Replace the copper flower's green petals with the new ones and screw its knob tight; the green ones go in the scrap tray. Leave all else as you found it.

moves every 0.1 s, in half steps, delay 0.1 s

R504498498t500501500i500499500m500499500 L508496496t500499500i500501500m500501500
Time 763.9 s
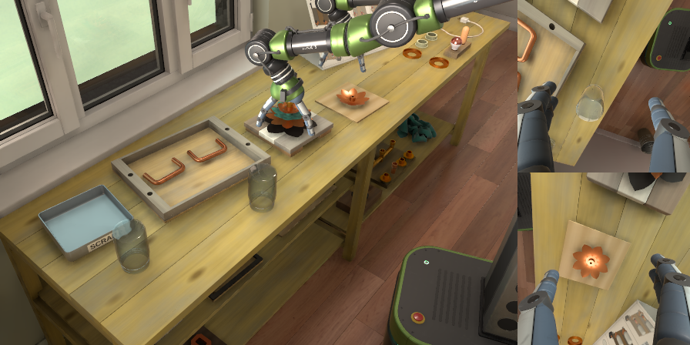C540 R574719660500600500406500535126t500425646i512574647m488574647e630634626 L519706547500600500594500465126t500575645i512426647m488426647e577616522

R504498498500528500500t500509500i500491500m500491500 L514500498500510500500t500491500i500509500m500509500
R504498498500574500500t500512500i500488500m500488500 L524508504500526500500t500488500i500512500m500512500
R504496498500614500500t500511499i500489499m500489499 L526512506500558500500t500489500i500511500m500511500
R504496498500636500500t500510499i500490499m500490499 L520508504500596502500t500489500i500511500m500511500
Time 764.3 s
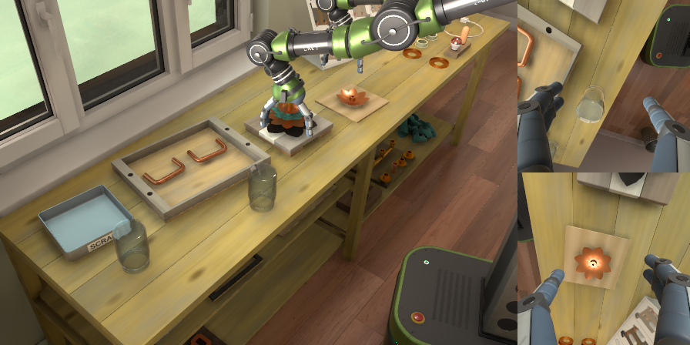C540 R574719660500600500416500554111t500435646i512563647m488563647e630633627 L521707548500600500591500458112t500565646i512436647m488436647e578618522

R506496498500646500500t500511500i500489500m500489500 L514502500500624502500t500489500i500511500m500511500
R506496498498648500500t500512500i500488500m500488500 L512498498500640500500t500489500i500511500m500511500
R500496490498626500500t500512500i500488500m500488500 L510494496498646500500t500489500i500511500m500511500
R488496482496588500500t500512500i500488500m500488500 L508496494498650500500t500489500i500511500m500511500
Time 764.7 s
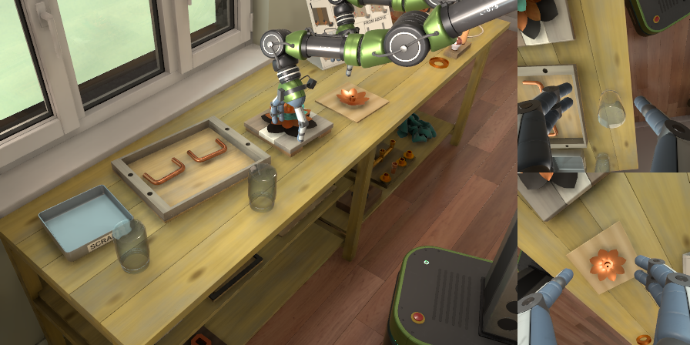C540 R574719660500600501479499598084t500449645i512550647m488550647e638639629 L522708549499600501546501411086t500552646i512449647m488449647e587629523

R466498468498560500500t500512500i500488500m500488500 L514500496496626500500t500489500i500511500m500511500
R443500459500548502500t500512500i500488500m500488500 L522504498496588500500t500489500i500511500m500511500
R427502447500548502500t500512500i500488500m500488500 L538512507498560500500t500489500i500512500m500512500
R419502441500550502500t500512500i500488500m500488500 L556522515500548500500t500488500i500512500m500512500
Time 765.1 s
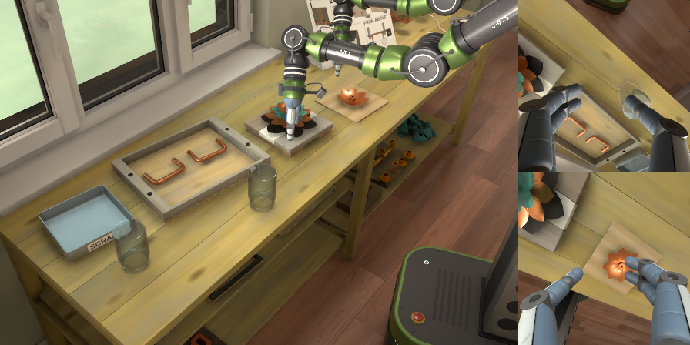C540 R568719655500600500515500599055t500463646i512536647m488536647e642643626 L524708549500600500483500401059t500539646i512462647m488462647e600641521

R417502439500552500500t500512500i500488500m500488500 L570528521500548500500t500496499i500503499m500503499
R417502441500552500500t500505500i500496500m500496500 L578530523500550502500t500485496i500512497m500512497
R427500447500546502500t500509497i500493498m500493498 L580530523500552502500t500496499i500503499m500503499
R441500457500538502500t500504500i500496500m500496500 L580532525500550500500t500486496i500511498m500511498
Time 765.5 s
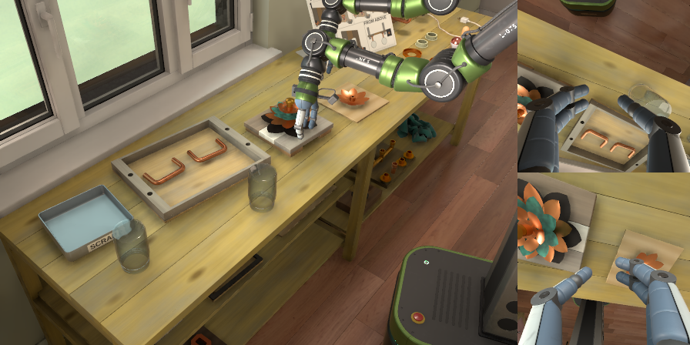C540 R555720646501600500543500590033t500475645i512525647m488525647e637641623 L535713552500600500457500410035t500526644i512474645m488474645e611649518

R462500471500544502500t500504500i500496500m500496500 L570528523500546500500t500502501i500498501m500498501
R480500482500564502500t500501500i500499500m500499500 L558524517500538500500t500493499i500506500m500506500
R494500492500584502500t500514495i500489497m500489497 L540516511500552500500t500507503i500497502m500497502
R500498496500596502500t500499500i500500501m500500501 L524508506500580500500
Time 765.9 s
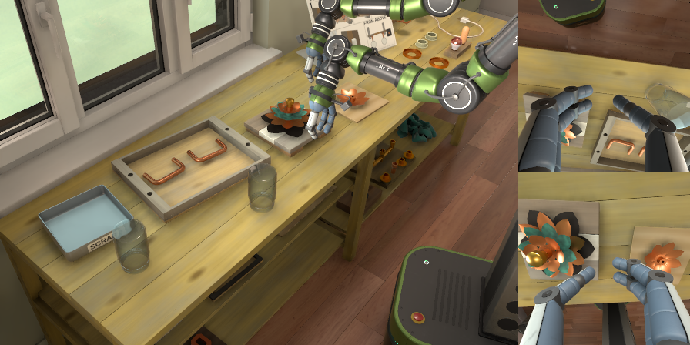C540 R549721642501600500566500575023t500480644i512520646m488520646e635641619 L545717556500600500436500423026t500521644i512478646m488478646e622655514

R502496496500582502500t500507498i500494499m500494499 L512502502500610500500
R502496496500554502500t500494503i500503502m500503502 L506500498500626500500i500498500m500498500
R500496496 L502498496502632500500
L500498496502634502500
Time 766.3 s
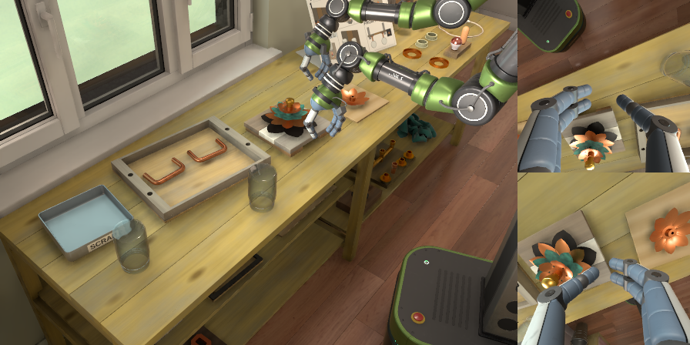C540 R549720642500600500591500542016t500483644i512517646m488517646e642647614 L548718557501600500404501471036t500527646i512474647m488474647e630659508

Ri500502500m500502500 L498498498502610504500
Rt500499500 L496498498502570504500
hold
L500498498500512502500
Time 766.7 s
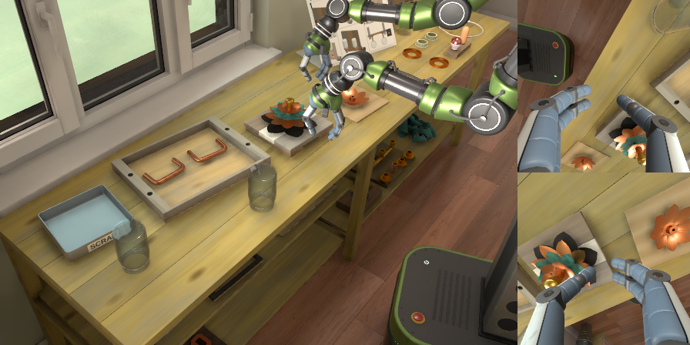C540 R548720641500600500592500540022t500480645i512519647m488519647e643648614 L547718557500600500403500526036t500527646i512474647m488474647e635661502

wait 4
L502498498
R504496498 L504498498
hold
L504498498
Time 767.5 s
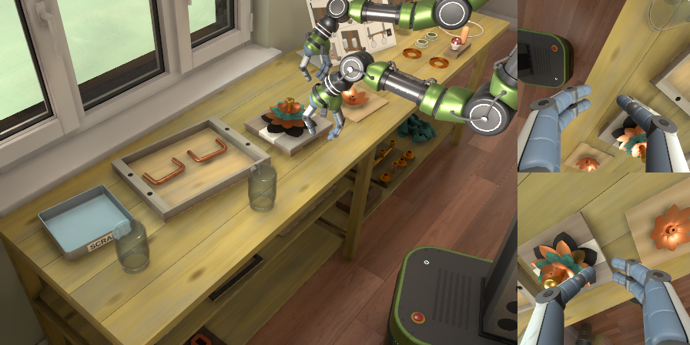C540 R548720641500600500592500540023t500480645i512519647m488519647e643648614 L547718557500600500404500528036t500527646i512474647m488474647e635661501

R504498498
hold
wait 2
B502502496
B507507486
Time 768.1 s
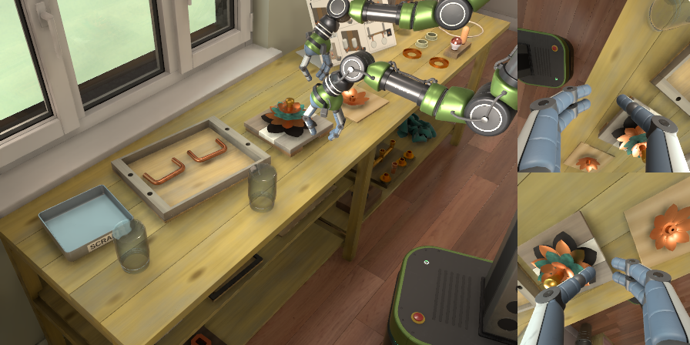C540 R549720641500600500592500540023t500480645i512519647m488519647e643648614 L547718557500600500404500528036t500527646i512474647m488474647e635661501

B513514472
B520521459
B526526447
B531530438
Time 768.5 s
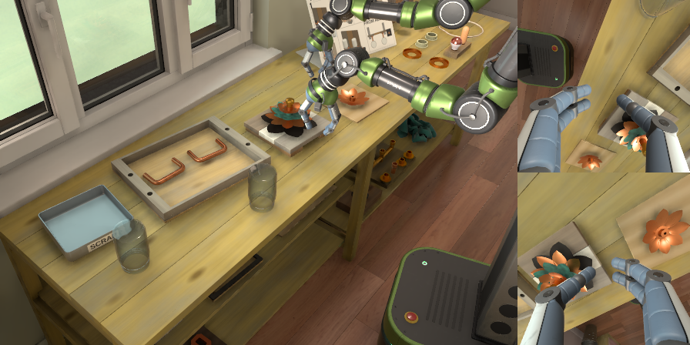C540 R552720649500600500595500533023t500480645i512519647m488519647e642648614 L544718565499600500407500536036t500527646i512474647m488474647e626661502

B534533431
B536535428
B537534427
B536533428
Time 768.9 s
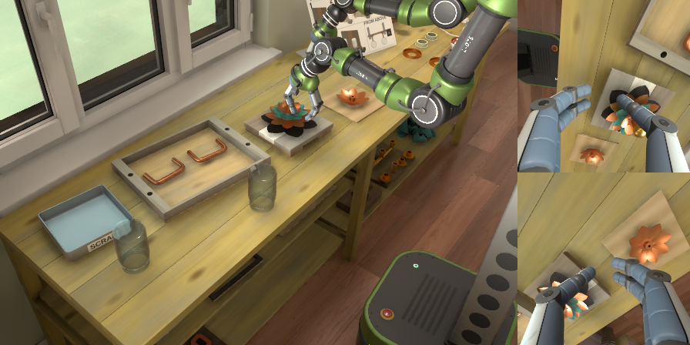C540 R558720667500600500599500513023t500480645i512519647m488519647e641648614 L533718586500600500416500554036t500527646i512474647m488474647e602661508

B533531433
B528528441
B524524451
B518519462
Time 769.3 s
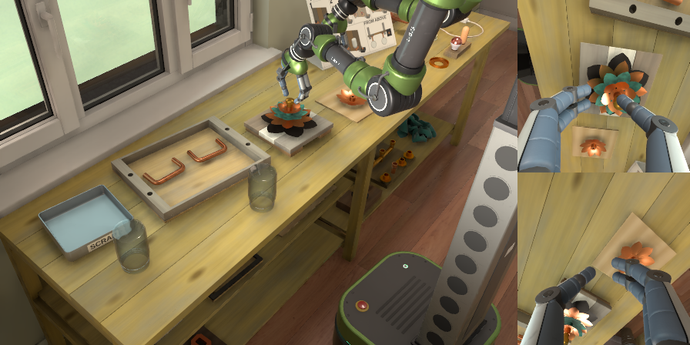C540 R568720684500600500600500492023t500480645i512519647m488519647e640648615 L528718609500600500428500570036t500527646i512474647m488474647e580661519

B511512475
B505505489
hold
hold
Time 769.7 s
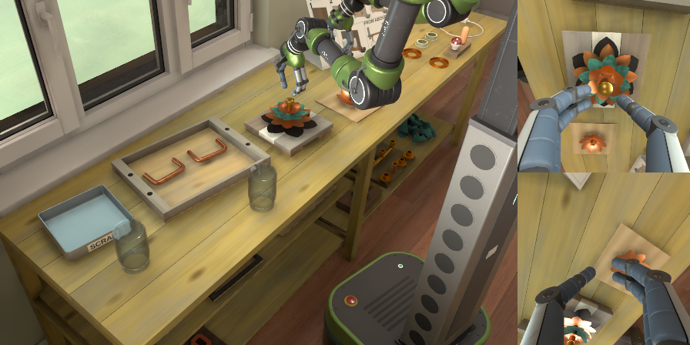C540 R574720690500600500599500484023t500480645i512519647m488519647e639649615 L527718619500600500434500575036t500527646i512474647m488474647e572661525

hold
hold
hold
hold
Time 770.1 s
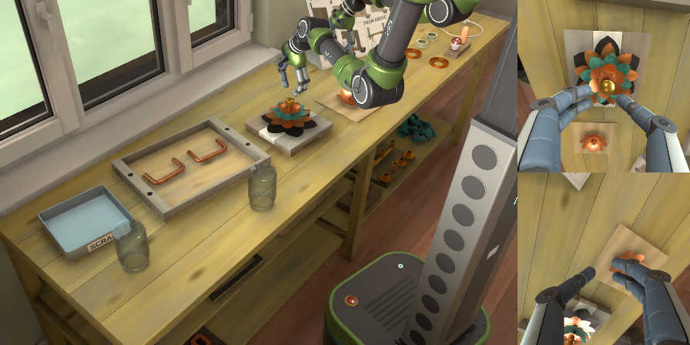C540 R575720690500600500599500484023t500480645i512519647m488519647e639648616 L528718619500600500434500575036t500527646i512474647m488474647e572661525

hold
hold
hold
L500508500500502500500
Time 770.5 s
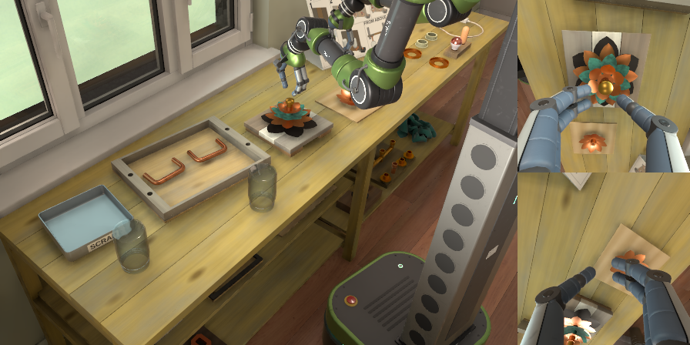C540 R574720690500600500599500484023t500480645i512519647m488519647e639648616 L527718619500600500434500575036t500527646i512474647m488474647e572661525

L498518502500504500500
L496534504500508500500
L496546504500510500500
L498548502
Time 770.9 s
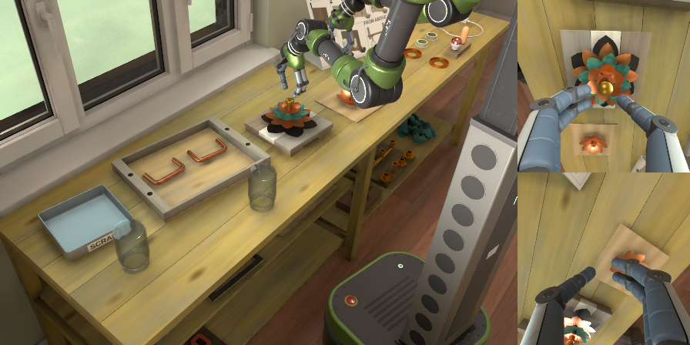C540 R574720690500600500599500484023t500480645i512519647m488519647e639648616 L527721619500600500436500577036t500527646i512474647m488474647e572661526

L500542500
L500534500
L500528500
hold
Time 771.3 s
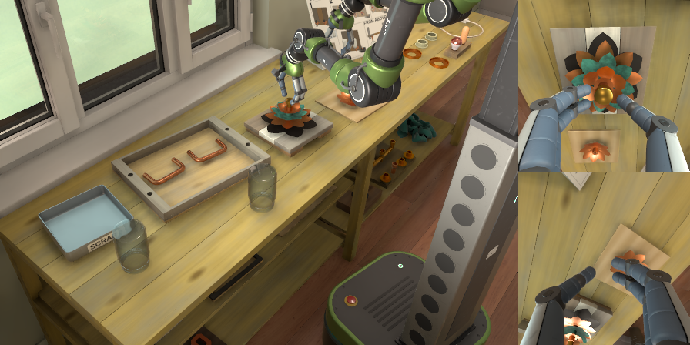C540 R574720690500600500599500484023t500480645i512519647m488519647e639648616 L527727620500600500438500579036t500527646i512474647m488474647e571661527

hold
L500502498
Lt500495500i500504500m500504500
Lt500494500i500505500m500505500
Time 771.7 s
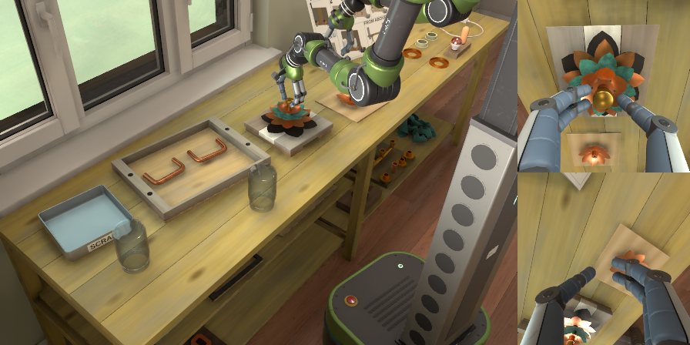C540 R574720690500600500599500484023t500480645i512519647m488519647e639648616 L527730620500600500438500579036t500527646i512474647m488474647e571661527

Lt500494500i500505500m500505500
L502498498t500494500i500505500m500505500
Lt500499500i500505500m500505500
Li500505500m500505500
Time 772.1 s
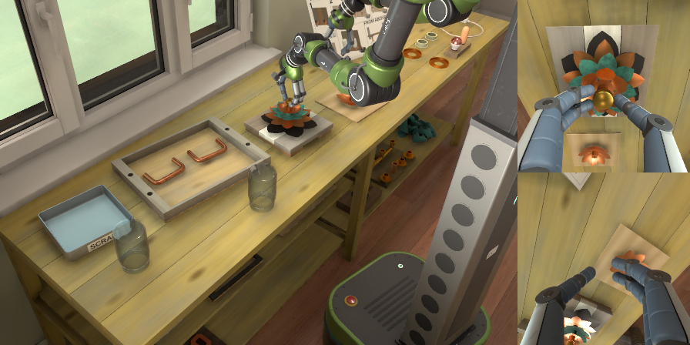C540 R574720690500600500599500484023t500480645i512519647m488519647e639648616 L527730620500600500438500579025t500521646i512479647m488479647e571661527

Li500505500m500501500
Lt500493498i500503499m500504499
Lt500482493i500510496m500511496
Lt500478491i500513494m500515494
Lt500478491i500514494m500515494
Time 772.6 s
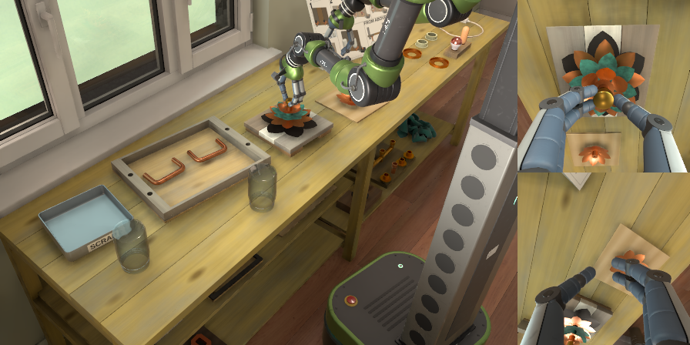C540 R574720690500600500599500484023t500480645i512519647m488519647e639648616 L527730620500600500438500579021t500521646i512483647m488482647e571661527

Lt500478491i500515494m500516494
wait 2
L502500498500494500500t500475488i500518492m500519492
L502502498500486500500t500474487i500519492m500520491
L502502498500472500500
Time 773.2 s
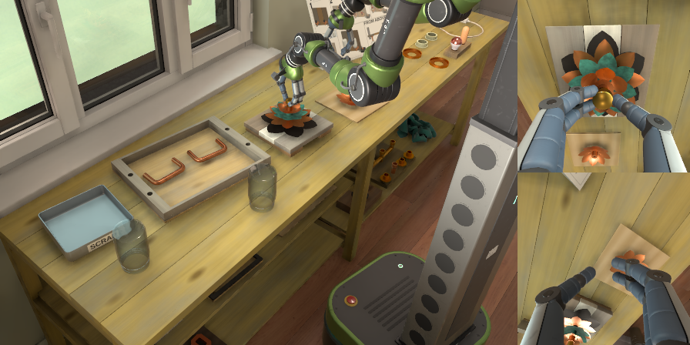C540 R574720690500600500599500484023t500480645i512519647m488519647e639648616 L527730620500600500438500578019t500519645i512484646m488482646e571661527

L502502496500456500500m500520492
L502502496500432500500t500475488
L502502496500412500500
L502502496500388500500
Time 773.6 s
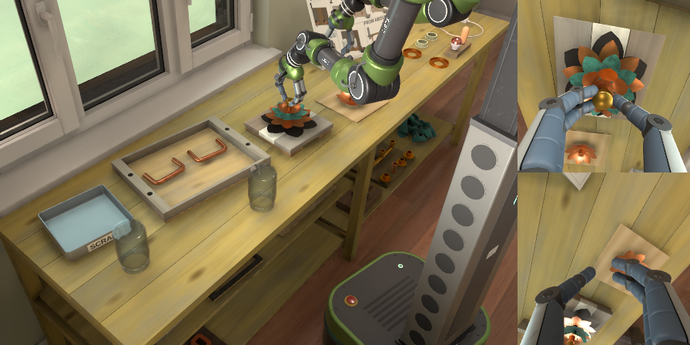C540 R574720690500600500599500484023t500480645i512519647m488519647e639648616 L527731620500600500423500564019t500519645i512484646m488483646e571660529

L502502496500372502500
L502500496500362502500
L502500498500356502500
L502500498500354502500
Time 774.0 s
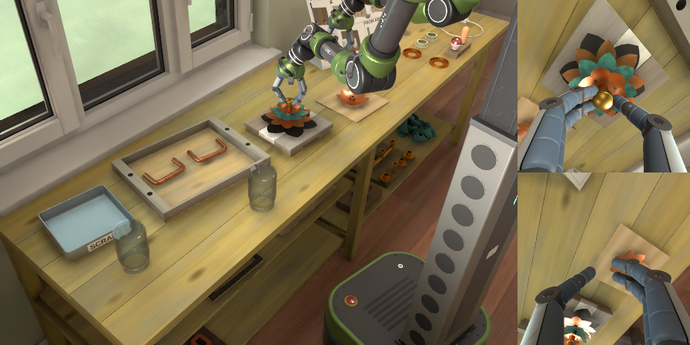C540 R574720690500600500599500484023t500480645i512519647m488519647e639648616 L527731620501600500401501514019t500519645i512484646m488483646e570657538

L502500498498354502500
L502500498498354500500
L502500498498354500500
L502500498498354500500
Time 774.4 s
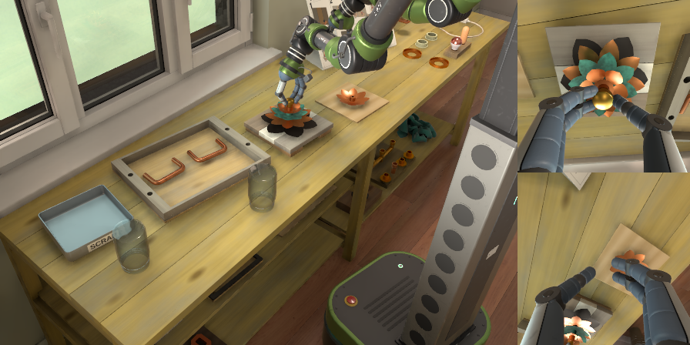C540 R574720689500600500599500484023t500480645i512519647m488519647e639648616 L527731620500600501427501432019t500519645i512484646m488483646e565650552

L502500498498354500500
L500500498498354498500
L500500498498354498500
L500498498498354498500
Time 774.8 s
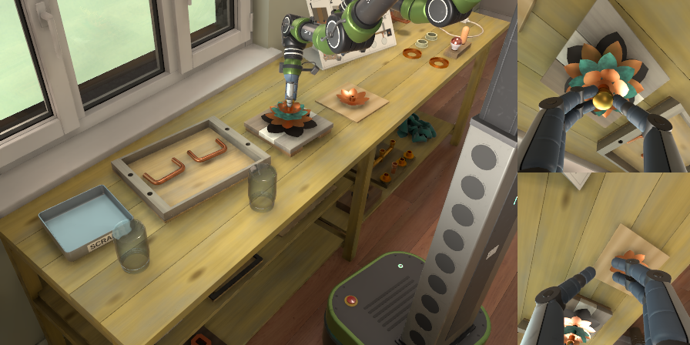C540 R574720689500600500599500484023t500480645i512519647m488519647e639648616 L527731620499600501497501400019t500519645i512484646m488483646e558642562

L500498498500354498500
L500498498500354498500
L500498498500354498500
L500498498502354498500
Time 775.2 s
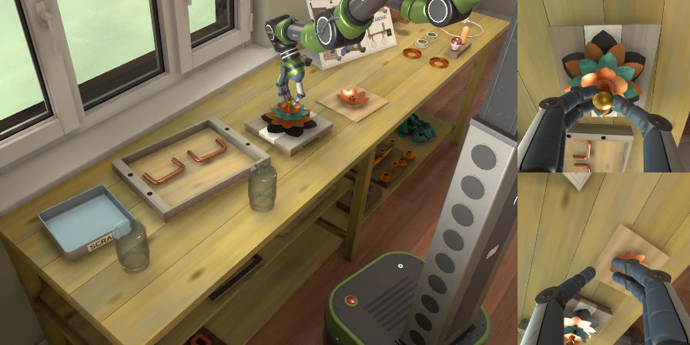C540 R574720690500600500599500484023t500480645i512519647m488519647e639648616 L527730620498600500569501428019t500519645i512484646m488483646e552641561

L500498498502354498500
R500498498 L500498498502354498500
L500498498502354496500
L500498498502354496500
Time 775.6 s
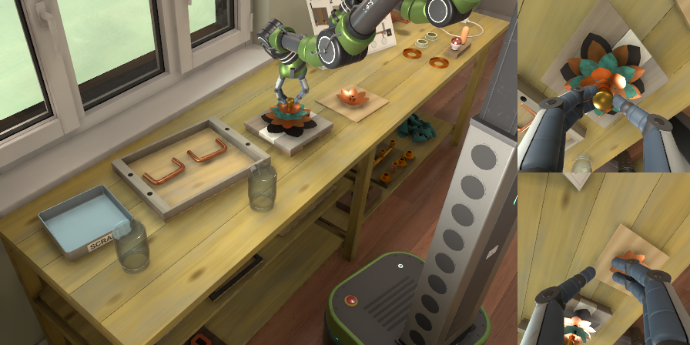C540 R574720690500600500599500484023t500480645i512519647m488519647e639648616 L527730620498600500600502499019t500519645i512484646m488483646e554649549

L500498496504354498500
L500498496504354498500
L500498496504354500500
L500498496504356500500
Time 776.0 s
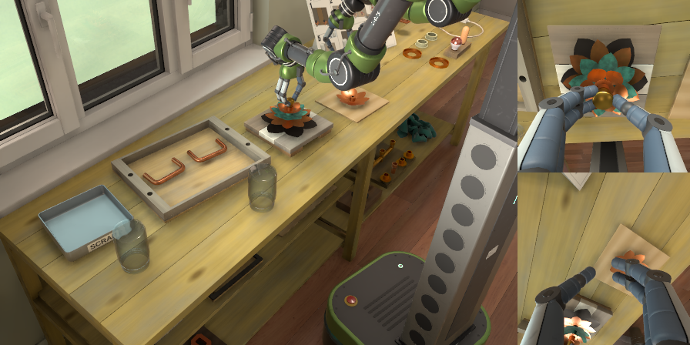C540 R574720690500600500599500484023t500480645i512519647m488519647e639648616 L527730620499600499571502571019t500519645i512484646m488483646e560656537

L500498496504360500500t500479492i500515494m500516494
L500498496504384500500t500492497i500506498m500506498
L502498498504416500500t500501500i500499500m500499500
L502498498504472500500t500502500i500498500m500498500
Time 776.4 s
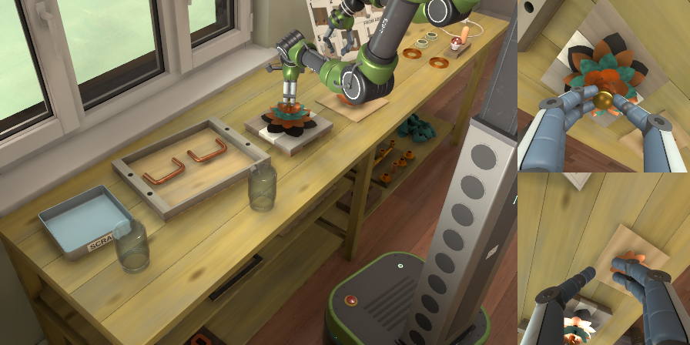C540 R574720690500600500599500484023t500480645i512519647m488519647e639648616 L527730620500600499503501600020t500520645i512484646m488483646e568660528

L502498498502526500500t500502500i500497500m500497500
L500500496500578500500t500502500i500496500m500497500
L500500498500614502500i500497500
L502498500502636500500t500501499
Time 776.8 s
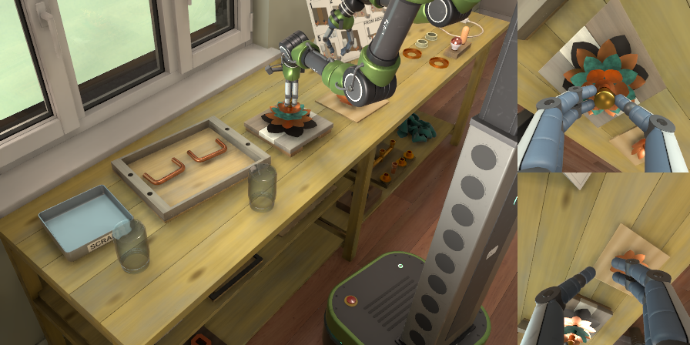C540 R574720689500600500599500484023t500480645i512519647m488519647e639648616 L527730620500600499504501600027t500524645i512481646m488480646e568660528

L502496502502646500500m500499500
L502496502502652498500t500499499
L500496502502652498500t500499500
L500496500502652496500
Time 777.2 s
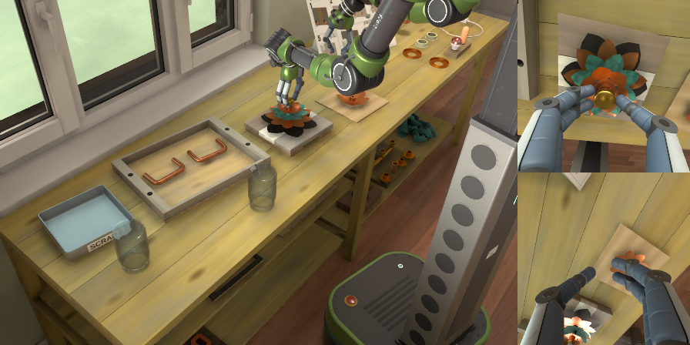C540 R574720690500600500599500484023t500480645i512519647m488519647e639648616 L527731620499600499564502577029t500525645i512479646m488478646e561656536

L502496500500652496500
L504494498500652498500
L504494498498650498500
L504494496498650498500
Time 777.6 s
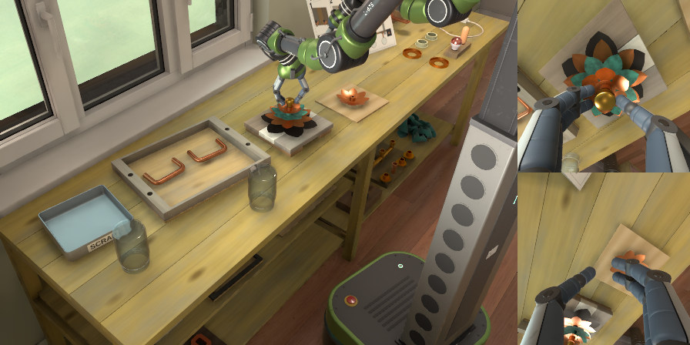C540 R574720690500600500599500484023t500480645i512519647m488519647e639648616 L527731620499600501600501493029t500525645i512479646m488478646e553648550

L504494498498650498500
L504496496498652498500t500499500
L504496498498652500500
L504496496498652500500
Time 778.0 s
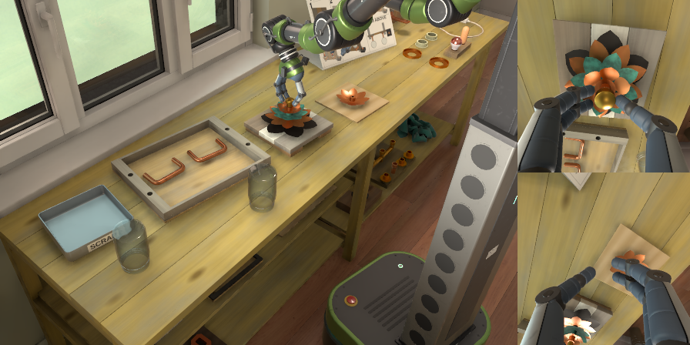C540 R574720690500600500599500484023t500480645i512519647m488519647e639648616 L527731620499600501562501422029t500525645i512479646m488478646e552640562

L504496496498650502500t500499500
L502496494498650502500
L502496496498652502500
L500496496498652502500
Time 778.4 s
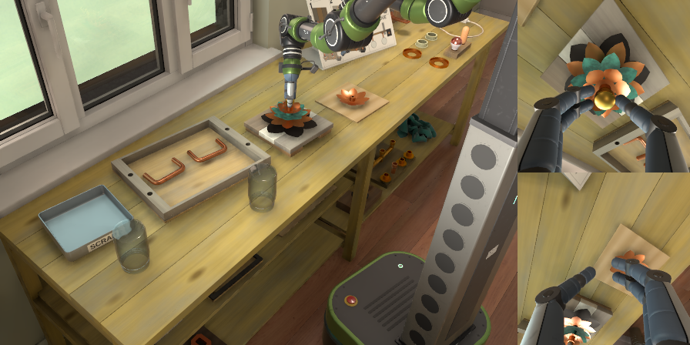C540 R574720690500600500599500484023t500480645i512519647m488519647e639648616 L527731620500600502484502401029t500524645i512479646m488478646e559643561

L500498494498652502500
L500498494498650504500
L502498494498652504500
L500496494500652504500
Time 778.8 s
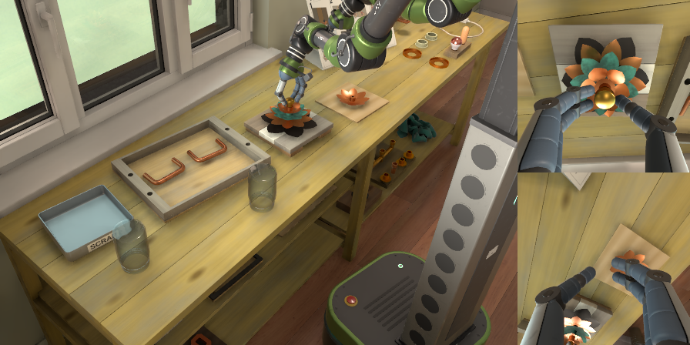C540 R574720690500600500599500484023t500480645i512519647m488519647e639648616 L527730620501600501422502437029t500524645i512479646m488478646e566652549

L500496494500652502500
L500496496502648502500
L498498496502644504500t500500501i500501500m500502500
L498498498504624504500t500501500i500504500m500505500
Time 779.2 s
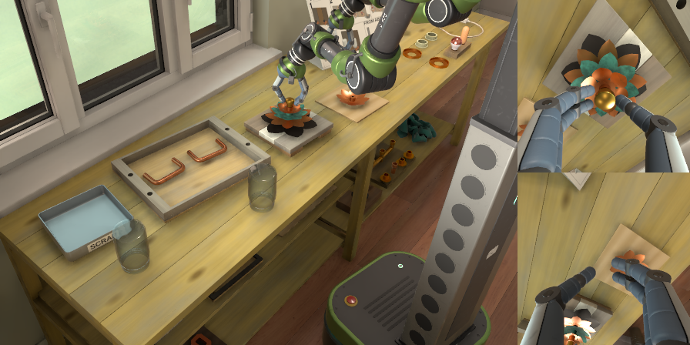C540 R574720690500600500599500484023t500480645i512519647m488519647e639648616 L528730620502600499401502516029t500524645i512479646m488478646e570658535

L498498500504598504500
L498496500504562502500i500504501m500505500
L498496500502532502500i500504500m500505500
Li500505500m500505500
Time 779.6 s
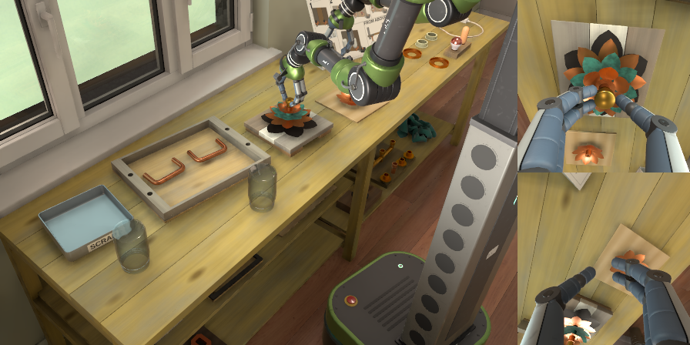C540 R574720690500600500599500484023t500480645i512519647m488519647e639648616 L527730620500600500434500575026t500525645i512482646m488483646e571661527

Lt500499500i500502499m500501499
Lt500491497i500507497m500506497
Lt500482494i500514494m500513494
Lt500478491i500519492m500518492
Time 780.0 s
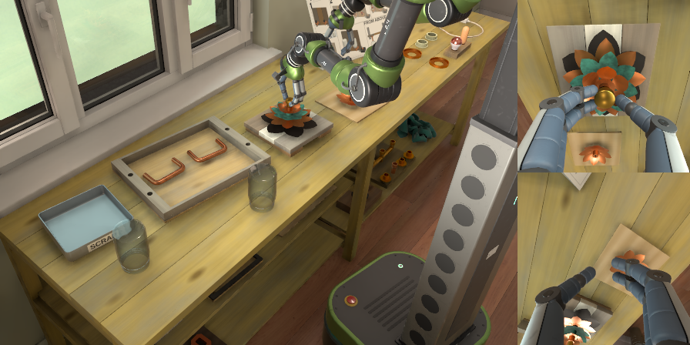C540 R574720690500600500599500484023t500480645i512519647m488519647e639648616 L527730620500600500439500579023t500524645i512483647m488484646e571661527

L500498498500478500500t500485495i500514495m500514495
L500498498500450500500t500490497i500511496m500510497
L500498498500412500500t500493498i500509497m500508497
L500498500500382500500t500494499i500507498m500506498
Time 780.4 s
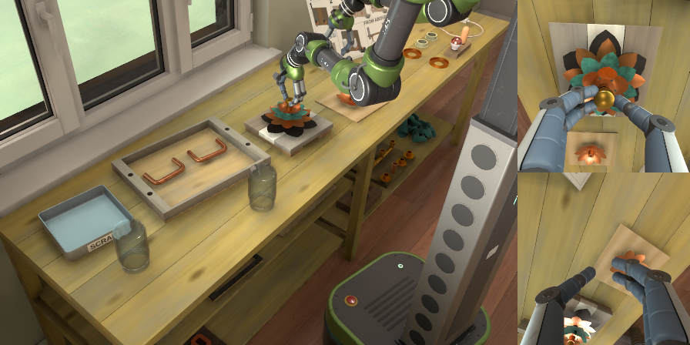C540 R574720690500600500599500484023t500480645i512519647m488519647e639648616 L527730620500600500431500573020t500521644i512484646m488485646e571661527

L498498500500362500500t500495499i500506498
L498498502500352502500t500496499i500505498m500505498
L496498500500348502500m500504499
L496498500500348504500t500497499i500504499
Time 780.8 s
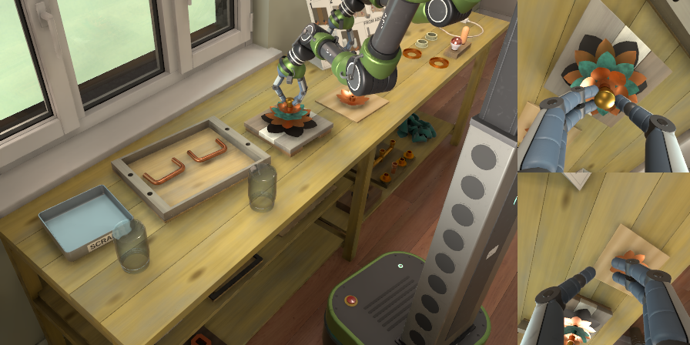C540 R574720690500600500599500484023t500480645i512519647m488519647e639648616 L527730620502600500401502513021t500523644i512484646m488485646e570658537

L496498500500348502500m500503499
L496498500498348502500
L496498498498348500500
L496498498498348500500t500497500i500504499
